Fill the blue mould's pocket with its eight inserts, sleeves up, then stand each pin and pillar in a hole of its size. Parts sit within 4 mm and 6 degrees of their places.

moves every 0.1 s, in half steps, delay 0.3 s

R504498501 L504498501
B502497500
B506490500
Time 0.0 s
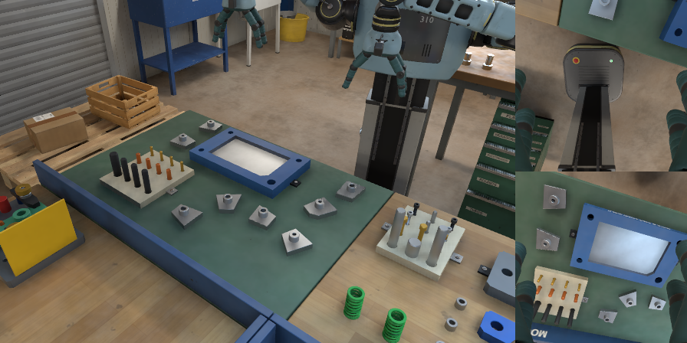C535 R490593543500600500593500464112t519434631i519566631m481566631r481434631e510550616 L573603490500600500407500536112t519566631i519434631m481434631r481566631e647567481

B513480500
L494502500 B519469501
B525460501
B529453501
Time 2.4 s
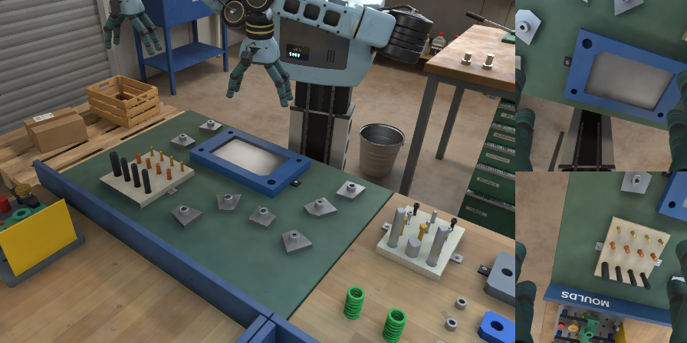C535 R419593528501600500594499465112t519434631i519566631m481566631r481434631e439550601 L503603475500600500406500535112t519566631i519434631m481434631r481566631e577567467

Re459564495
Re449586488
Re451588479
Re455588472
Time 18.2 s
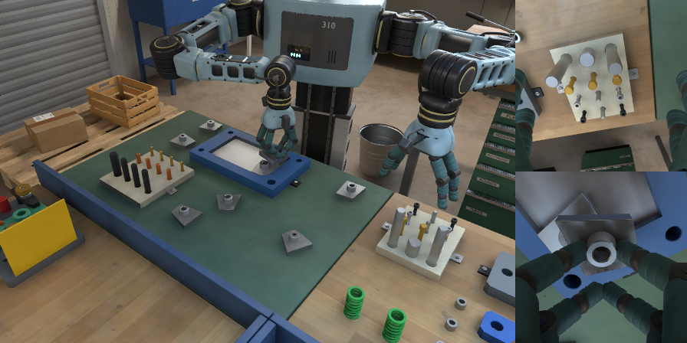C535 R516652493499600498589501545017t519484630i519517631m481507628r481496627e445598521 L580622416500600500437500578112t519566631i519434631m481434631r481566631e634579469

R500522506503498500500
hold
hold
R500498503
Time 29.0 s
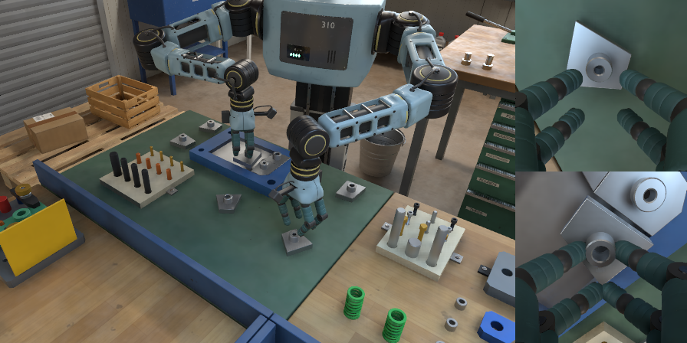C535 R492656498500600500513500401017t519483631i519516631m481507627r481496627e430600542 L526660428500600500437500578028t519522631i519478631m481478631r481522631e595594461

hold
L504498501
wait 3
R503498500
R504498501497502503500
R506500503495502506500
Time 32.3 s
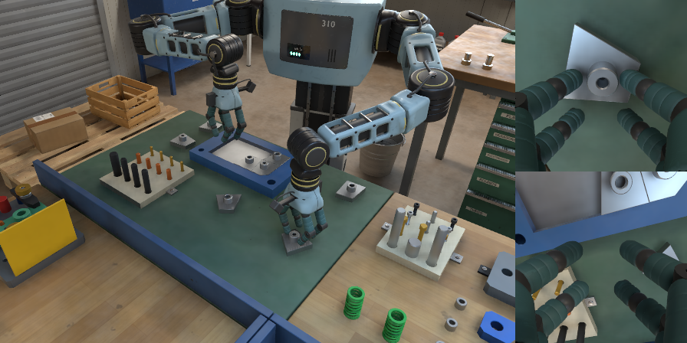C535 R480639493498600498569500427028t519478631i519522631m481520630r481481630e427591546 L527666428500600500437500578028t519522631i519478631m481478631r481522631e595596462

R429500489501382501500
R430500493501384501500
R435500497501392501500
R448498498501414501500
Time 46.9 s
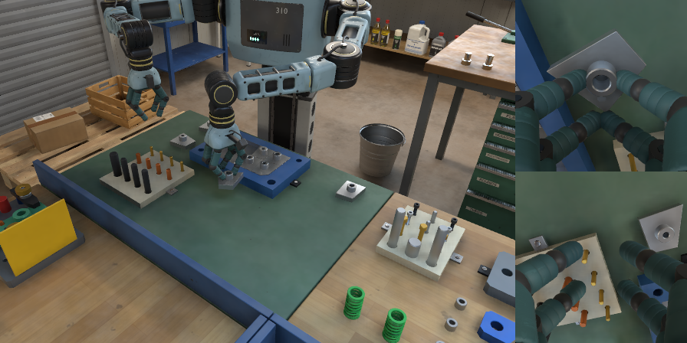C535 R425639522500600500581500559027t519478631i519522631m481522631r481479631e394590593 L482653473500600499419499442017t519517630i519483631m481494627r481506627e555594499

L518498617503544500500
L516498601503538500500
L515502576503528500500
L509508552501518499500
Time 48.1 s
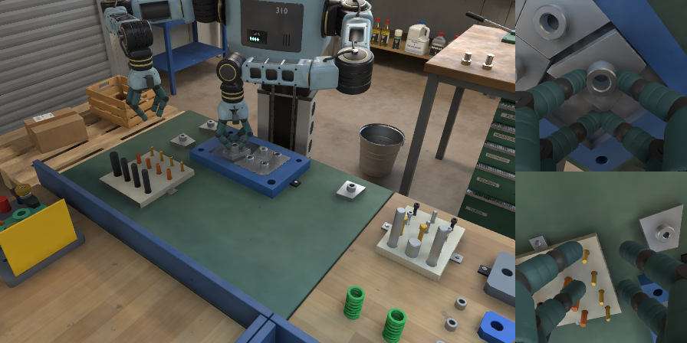C535 R425639522500600500581500559027t519478631i519522631m481522631r481479631e394590592 L486657511500600500401500487017t519517630i519483631m481494627r481506627e561597498

L503498500503500500500
L503500500507500498500
L503504500
L503506500
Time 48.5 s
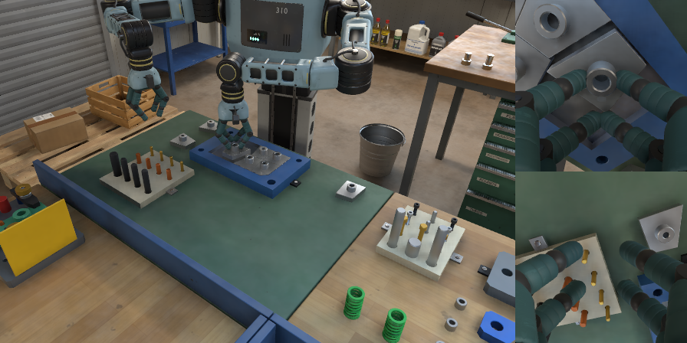C535 R425639522500600500581500559027t519478631i519522631m481522631r481479631e394590592 L486657511500600500401500487017t519517630i519483631m481494627r481506627e561597498

L503510500
L503510500
L504510498
L504508498
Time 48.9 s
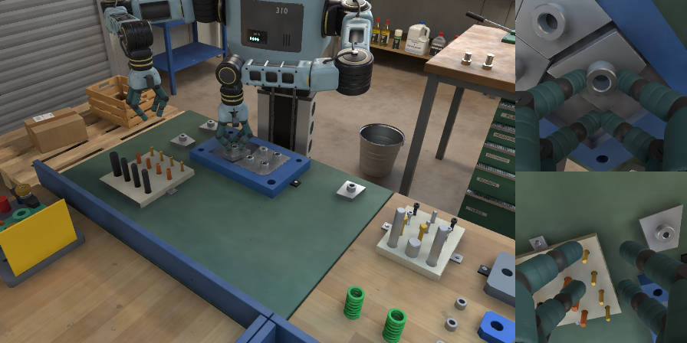C535 R425639522500600500581500559027t519478631i519522631m481522631r481479631e394590592 L486658511501600503401502487017t519517630i519483631m481494627r481506627e561598498

L506508497
L506506497
hold
L504500498
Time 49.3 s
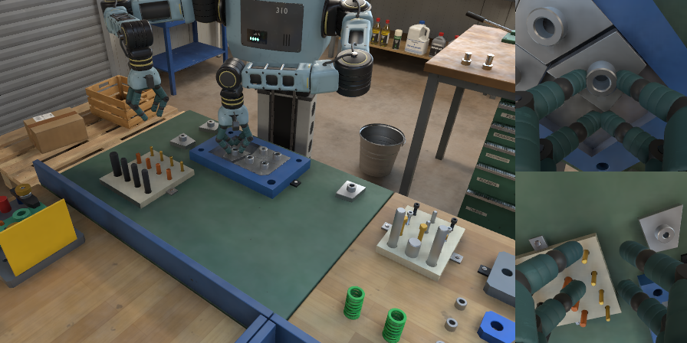C535 R425639522500600500581500559027t519478631i519522631m481522631r481479631e394590592 L486660510501600503401502487017t519517630i519483631m481494627r481506627e561599498

hold
hold
hold
hold
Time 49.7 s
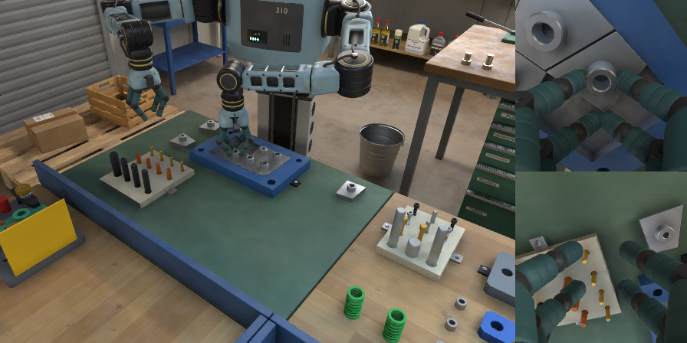C535 R425639522500600500581500559027t519478631i519522631m481522631r481479631e394590592 L486661510501600503401502487017t519517630i519483631m481494627r481506627e562600498

R504498501 Lt500486495i500522490m500511494
R514498505 Lt500493498i500511496m500505498r500495498
R527500512 L503494503t500501500i500499500m500499500r500501500
R552506520 L503478503t500502500i500498500m500498500r500502500
R575518528 L503466503t500504500i500496500m500496500r500504500
R591548534 L508466500500498500500
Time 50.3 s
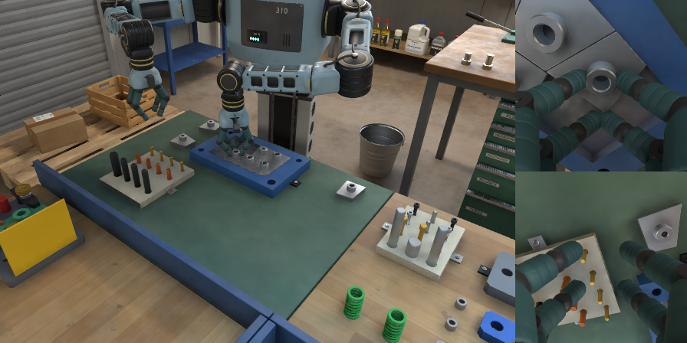C535 R426639523500600500581500558027t519478631i519522631m481522631r481479631e394590592 L486661509501600503401502487018t519517630i519483631m481494627r481506628e562600498

R593580534 L520478494500492500500t500501500i500498500m500492501r500508501
R576604529 L547490478500480500500t500501500i500499500m500491502r500510502
R555610520 L578496463499466499500m500490503r500510503
R530592511 L608500447499454499500
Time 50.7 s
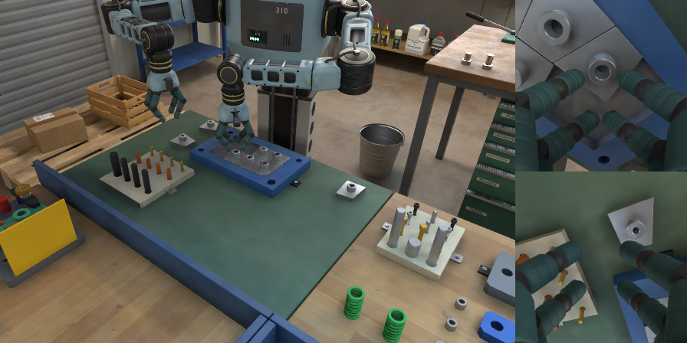C535 R439645528500600500581501559027t519478631i519522631m481522631r481479631e394591591 L487656509501600503401501487026t519521631i519479631m481490627r481510628e562598498

R514566505 L628500438499446499500m500495502r500505502
R506534503 L637500433499442499500
L641498432497440497500
L641500432497438497500
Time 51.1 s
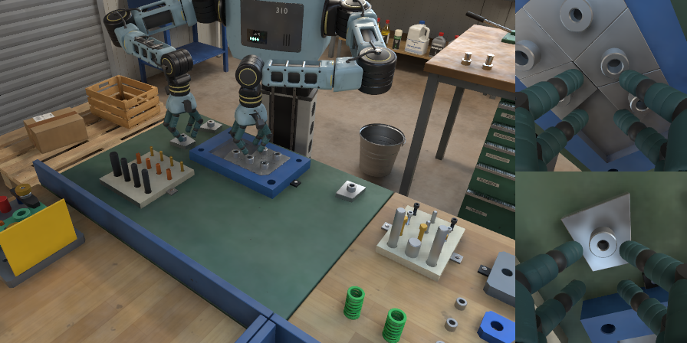C535 R447663531500600500581500559027t519479631i519522631m481522631r481479631e396599588 L501656503500600503406501466027t519521631i519479631m481481630r481519630e574597497

L640500430499438499500m500499500
L641500429499438499500
L641498429499440499500
L636500432497444497500
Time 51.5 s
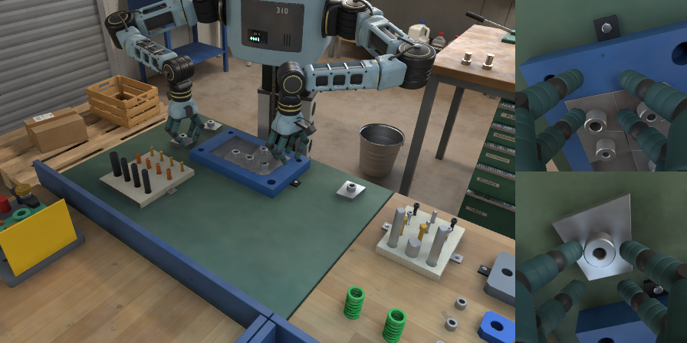C535 R448666531500600500581500559027t519479631i519522631m481522631r481479631e397601588 L526656491500600501425501434027t519521631i519479631m481479631r481521631e598595502

R500500503 L623504437497448497500
L591524454499462499500
L560544471499474499500
L528552488
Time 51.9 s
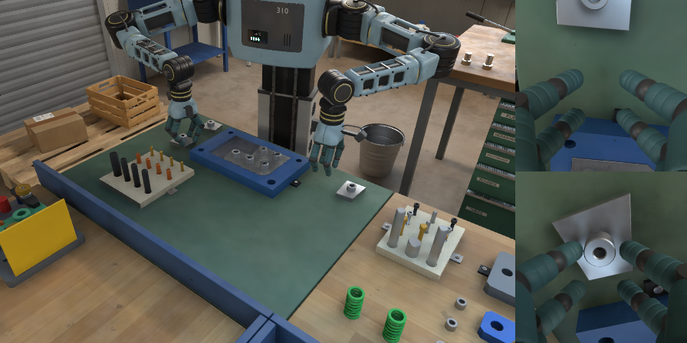C535 R448666531500600500581500559027t519479631i519522631m481522631r481479631e397601588 L550656479499600501453500412027t519521631i519479631m481478631r481521631e616593513

L511546497
L501530501
hold
hold
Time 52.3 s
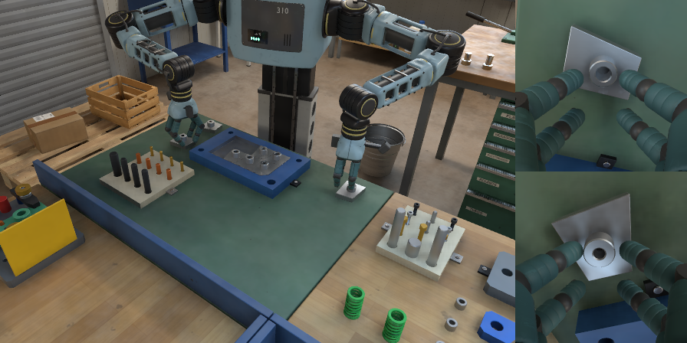C535 R448666531500600500581500559027t519479631i519522631m481522631r481479631e397601588 L561663473500600500467500406027t519521631i519479631m481478631r481521631e621593518

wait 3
R499498501 L499498501
hold
R499500501
R499500501 L499500501
hold
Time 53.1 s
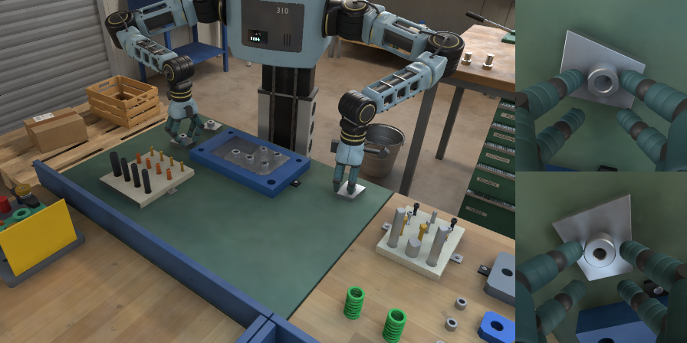C535 R448666531500600500581500559027t519479631i519522631m481522631r481479631e397601588 L560666473500600500467500406027t519521631i519479631m481478631r481521631e621594517

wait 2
Rt500505500i500496500m500495500r500505500 L500498503
hold
Ri500496500m500495500r500505500
Rt500499500i500496500m500495500r500505500
Rt500502499i500497499m500496499r500503499
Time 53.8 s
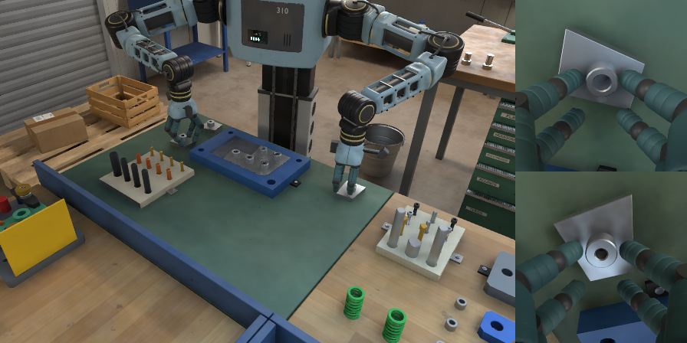C535 R447666531500600500581500559026t519479631i519521631m481521631r481479631e397601588 L560666473500600500467500406027t519521631i519479631m481478631r481521631e621594517

Rt500508497i500488496m500489496r500511496
Rt500514495i500481492m500482492r500517492
Rt500516494i500478491m500481491r500519491
Ri500478490
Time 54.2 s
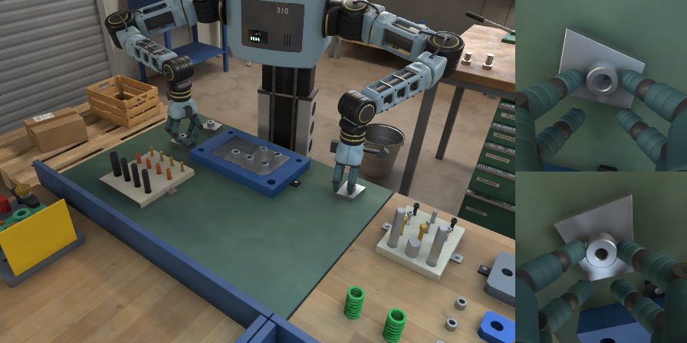C535 R447666531500600500581500559021t519481631i519519631m481515631r481485631e397601588 L560666473500600500467500406027t519521631i519479631m481478631r481521631e621594517

Ri500477490
R500490503
R503476503
R511452500500492500500e501478484
R528428496500478500500e503476473
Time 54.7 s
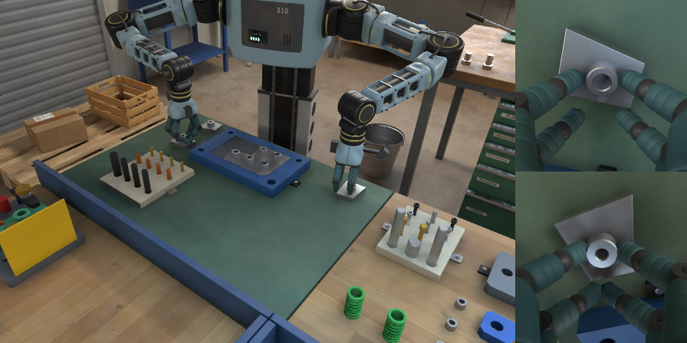C535 R447666531500600500581500559018t519484630i519517631m481506627r481494627e397601588 L560666473500600500467500406027t519521631i519479631m481478631r481521631e621594517

R552424491500458500500e512476449
R576442485500438500500e523492431 Le497492494
R594466480501422501500e536500411
R607484479500408500500
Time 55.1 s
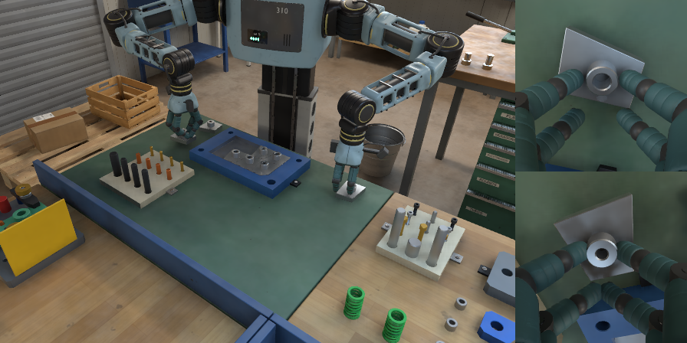C535 R449659531500600500578500562018t519484630i519517631m481506627r481494627e397598586 L560666473500600500467500406027t519521631i519479631m481478631r481521631e621594517

R612494478500402500500
R614498480500400500500
R612498481500400500500
R608496480499400499500
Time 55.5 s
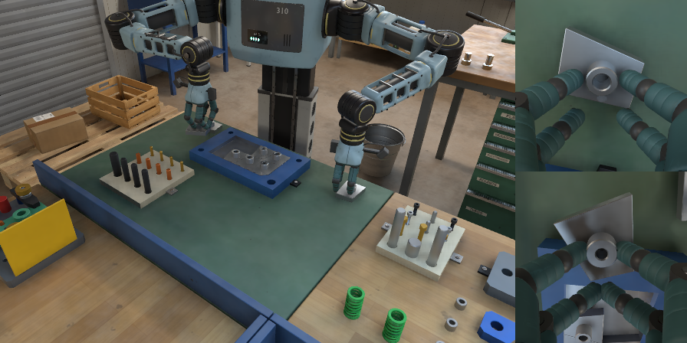C535 R464652527500600500544500590017t519484630i519517631m481506627r481494627e402597573 L560666473500600500467500406027t519521631i519479631m481478631r481521631e621593517

R600496480499406499500
R586496484499418499500
R566500487499436499500
R545504492499454499500
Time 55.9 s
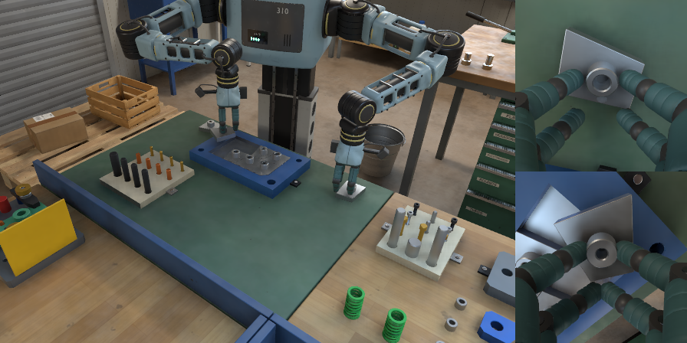C535 R484652524500600501484499599018t519484630i519517631m481506627r481494627e415598556 L560666473500600500467500406027t519521631i519479631m481478631r481521631e621593517

R522512496499474499500
R508522500499488499500
R501524501
hold
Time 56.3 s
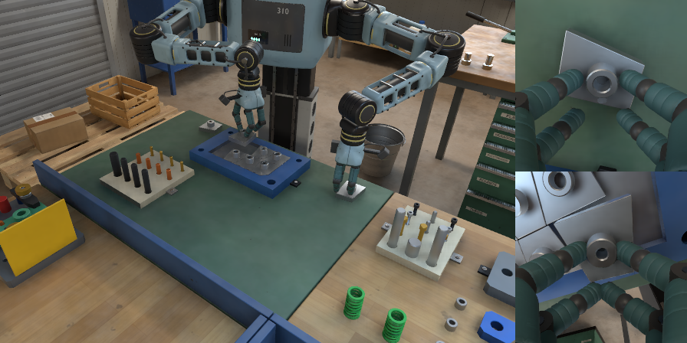C535 R497652521500600500444499583018t519484630i519517631m481506627r481494627e426598548 L560666473500600500467500406027t519521631i519479631m481478631r481521631e621593517

hold
R500498503
hold
hold
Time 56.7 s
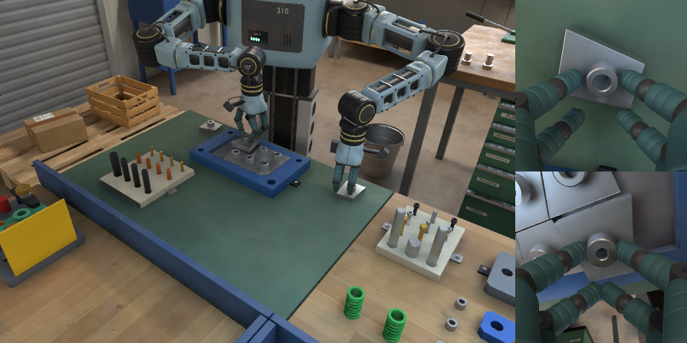C535 R499656521500600500439500579018t519484630i519517631m481506627r481494627e427600548 L560666473500600500467500406027t519521631i519479631m481478631r481521631e621593517

R499498501499500501500
R500500503499500504500
R500504503499502504500
R500506503
R499506501
R497502500
